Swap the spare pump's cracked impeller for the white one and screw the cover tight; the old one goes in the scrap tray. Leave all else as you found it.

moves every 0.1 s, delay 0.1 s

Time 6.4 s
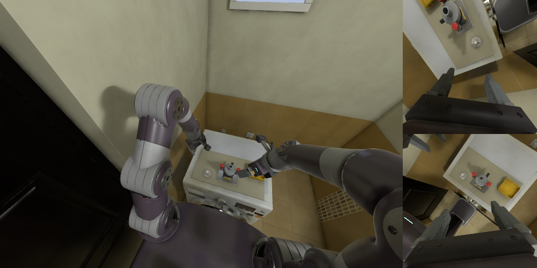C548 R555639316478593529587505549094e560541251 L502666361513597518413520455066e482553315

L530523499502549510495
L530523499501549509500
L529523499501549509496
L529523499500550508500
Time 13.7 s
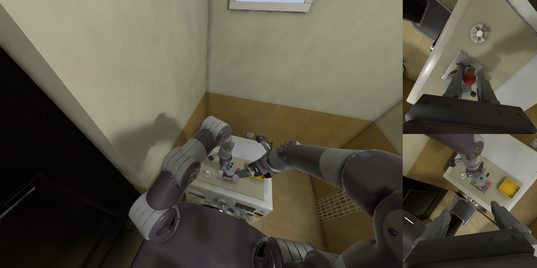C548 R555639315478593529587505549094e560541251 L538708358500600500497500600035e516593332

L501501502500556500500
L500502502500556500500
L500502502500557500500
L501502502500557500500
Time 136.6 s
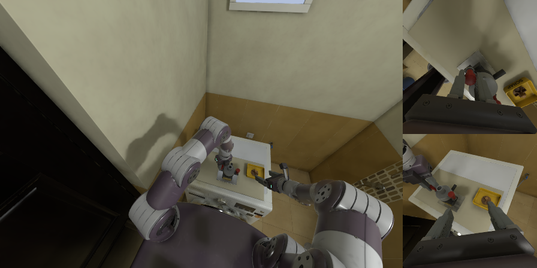C548 R589684330478571566595501531080e580584269 L538709357500600499596501529025e516594332

L500503502500522500500
hold
hold
hold
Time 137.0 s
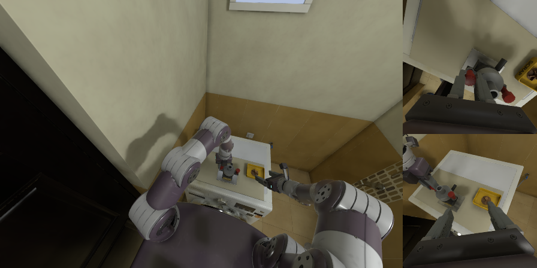C548 R589684330478571566595501531080e580584268 L537709357500600499600500501024e516594332

L500503501500501500514
hold
hold
hold
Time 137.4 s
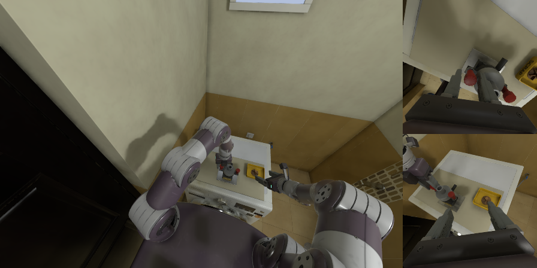C548 R589684330478571566595501531080e580584268 L537710357500600499600500501038e516594332

L501498502
L501490502
L497480502502499501503
L491472502505498502500
L481473502510495503512
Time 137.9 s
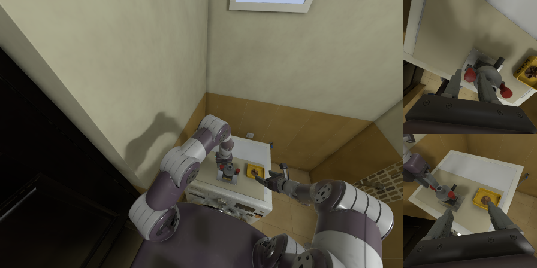C548 R589684329478571566595501531080e580584268 L537705357499600500600501501038e515589331

L471480503516493505500
L467486503519492506508
L467489502520492505500
L466489502521492504508
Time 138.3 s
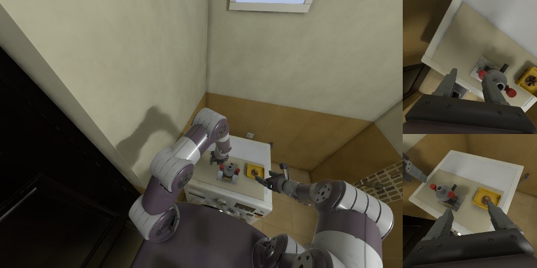C548 R589684330478571566595501531080e580584269 L526695357493598521599505510058e511578324

L465489502522493504500
L465488502522493504509
L466488502522493503500
L469489503520493502505
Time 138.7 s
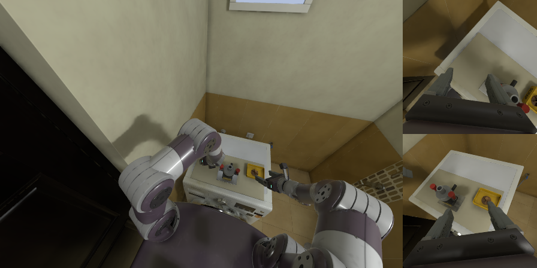C548 R590684330477571566595501531080e580584269 L511689357485586548597505522075e501578310

L476492503517495501500
L484495502512497501500e491500483
hold
L499501502501499501500
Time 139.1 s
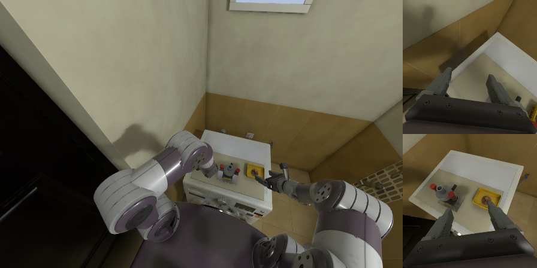C548 R590684330478571566595501531080e581584269 L501685357480572566596500529080e496581303

hold
hold
hold
hold
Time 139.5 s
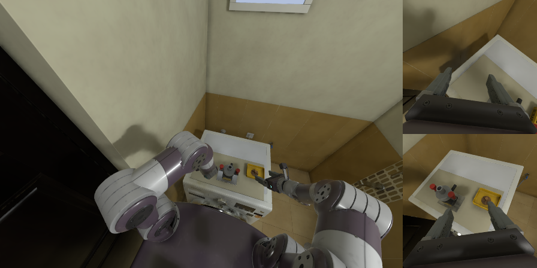C548 R590684330478571566595501531080e580584269 L500685357479571567595500530080e496581302

hold
hold
hold
hold
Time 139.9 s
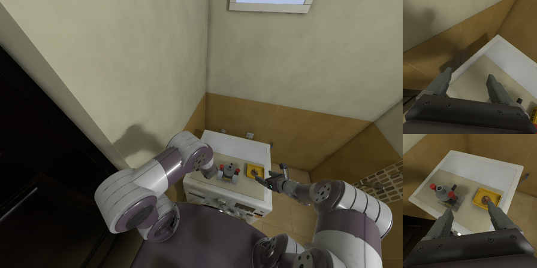C548 R590684330478571566595501531080e581584269 L500685357479571567595500530080e496581303

hold
hold
hold
hold
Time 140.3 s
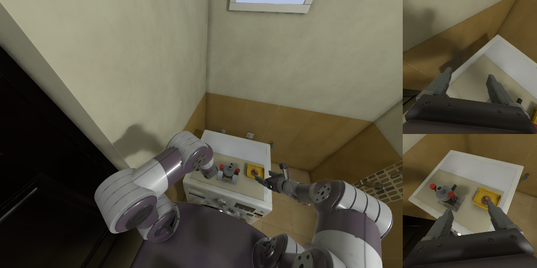C548 R590684330478571566595501531080e580584269 L500685357479571567595500530080e496581303

done
